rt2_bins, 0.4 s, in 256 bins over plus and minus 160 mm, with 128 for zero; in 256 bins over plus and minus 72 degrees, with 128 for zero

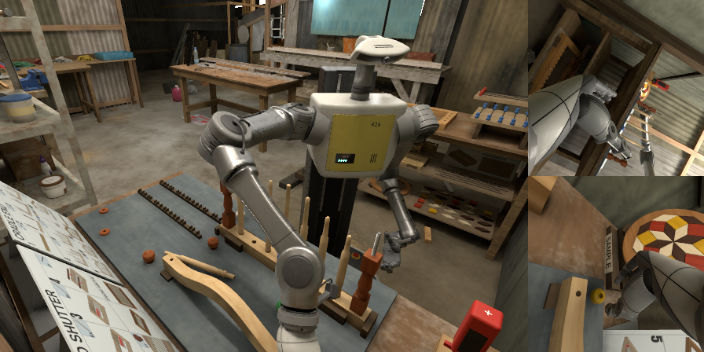R 820 -336 835, 9 -33 -94, 97 26 0, 29, tips 14 20 134, 17 82 135, 7 47 80, -11 44 71. L 260 138 634, 32 -56 77, -84 22 50, 104, tips 9 10 133, 25 -112 135, 6 -113 135, -11 -113 131. Base. Camera 1028 -398 1395, -87 6 -49, 6 100 2

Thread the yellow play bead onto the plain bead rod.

0 127 127 112 128 128 128 184 128 128 128 128 128 128 128 128 128 128 128 128 128 128 128 128 128 128 0 128 128 128 128 128 128 128 128 128 128 128 128 128 128 128
